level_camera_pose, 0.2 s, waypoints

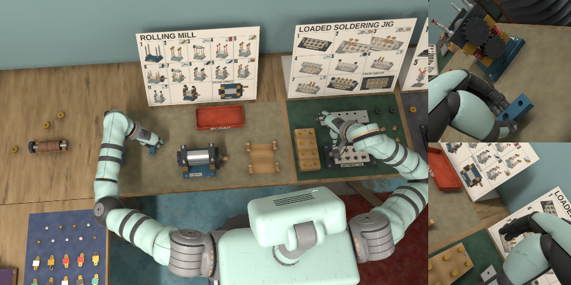R 366 1150 429, 0 100 0, -42 0 91, 81, tips 12 -10 103, 18 88 104, 4 88 105. L -215 1325 436, 0 100 0, -99 0 11, 13, tips 13 -24 104, 18 -49 105, 4 -50 105. Base. Camera 1364, 0 95 32, 100 -1 0
R591787357500600500458500591081t500500500i500500500m500500500 L446831359500600500401500511013t500500500i500500500m500500500 B500500500

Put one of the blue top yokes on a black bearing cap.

R591788357 L455813357500600500401500511000t502481494i499511495m500507497
